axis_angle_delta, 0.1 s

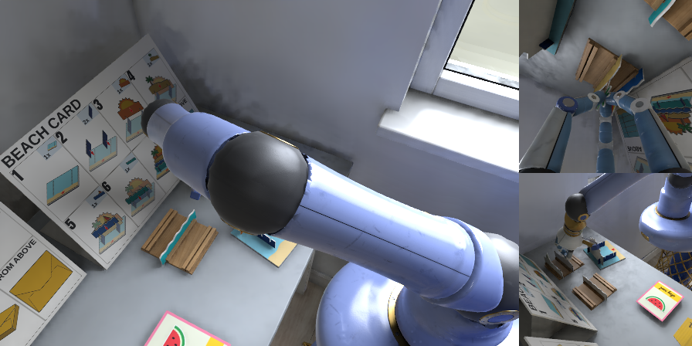R 584 26 95, 14 -40 -91, 95 32 0, 0, tips 0 -9 146, 5 4 146, -6 4 145. Camera 112 352 796, 43 -43 -79, -71 -70 0

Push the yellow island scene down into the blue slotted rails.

position: -0.1 0.0 1.6; gripper: 0.1; thumb: 0.0 1.3 -0.7; index: -1.5 -1.0 -1.0; middle: 1.4 -0.9 -1.0
